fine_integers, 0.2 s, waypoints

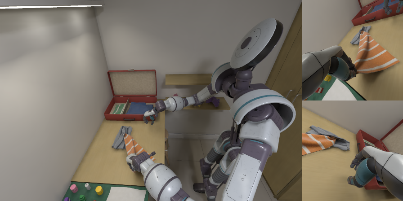R 602 -280 96, 1 0 -100, 94 -35 1, 34, tips 21 31 153, 30 85 155, 6 86 155. L 654 201 116, 0 0 -100, -79 61 0, 0, tips 21 -49 153, 31 -60 154, 6 -63 154. Base. Camera 441 740 1056, 10 -82 -56, -99 -9 -6
60222,-28014,9624,25744,17901,33,3359,2122,3114,15325,2997,8474,15461,605,8551,15456,65352,20051,11620,13877,-28185,30,0,2091,-4942,15317,3052,-5989,15391,610,-6266,15383,0,0,0

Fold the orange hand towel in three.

60179,-28019,9627,25748,17906,43,3377,2117,3128,15325,3005,8549,15471,571,8645,15458,66431,20613,11620,13382,-28423,30,0,2435,-7711,14144,2816,-4355,14653,663,-5466,14986,107,-5,-2
